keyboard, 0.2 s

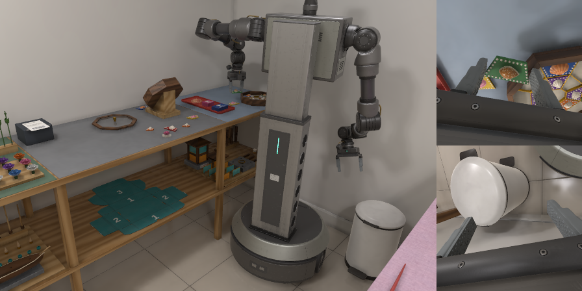R 765 888 1734, 12 90 -41, -76 35 55, 110. L 131 576 2188, 0 100 1, 92 0 39, 66. Base. Camera 1423, 1 40 92, 100 -3 0

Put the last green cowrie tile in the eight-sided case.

L> d23 f1 s15 e17 x3
